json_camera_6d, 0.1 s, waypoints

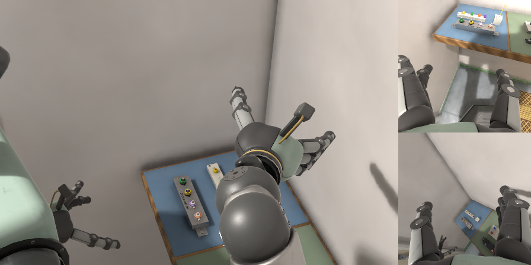R 121 -15 932, 27 -40 88, 83 55 0, 126, tips 0 -75 145, 23 74 147, 0 74 147, -23 74 147. L -225 198 1377, 72 6 69, 53 59 -61, 126, tips 0 74 145, 23 -101 131, 0 -72 147, -23 -101 131. Base. Camera 1902, 1 -74 -67
{"right": {"position": [0.121, -0.015, 0.932], "rotation": [0.482, -0.731, -0.483, 0.834, 0.552, -0.005], "gripper": 0.126, "thumb": [0.000, -0.075, 0.145], "index": [0.023, 0.074, 0.147], "middle": [0.000, 0.074, 0.147], "ring": [-0.023, 0.074, 0.147]}, "left": {"position": [-0.225, 0.198, 1.377], "rotation": [0.445, -0.804, -0.394, 0.531, 0.591, -0.607], "gripper": 0.126, "thumb": [0.000, 0.074, 0.145], "index": [0.023, -0.101, 0.131], "middle": [0.000, -0.072, 0.147], "ring": [-0.023, -0.101, 0.131]}, "base": [0.000, 0.000, 0.000]}

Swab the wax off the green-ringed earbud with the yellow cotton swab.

{"right": {"position": [0.121, -0.016, 0.933], "rotation": [0.481, -0.731, -0.484, 0.834, 0.552, -0.005], "gripper": 0.126, "thumb": [0.000, -0.075, 0.145], "index": [0.023, 0.074, 0.147], "middle": [0.000, 0.074, 0.147], "ring": [-0.023, 0.074, 0.147]}, "left": {"position": [-0.212, 0.199, 1.377], "rotation": [0.443, -0.801, -0.402, 0.531, 0.596, -0.603], "gripper": 0.110, "thumb": [0.000, 0.063, 0.145], "index": [0.023, -0.103, 0.129], "middle": [0.000, -0.062, 0.147], "ring": [-0.023, -0.103, 0.129]}, "base": [0.000, 0.000, 0.000]}
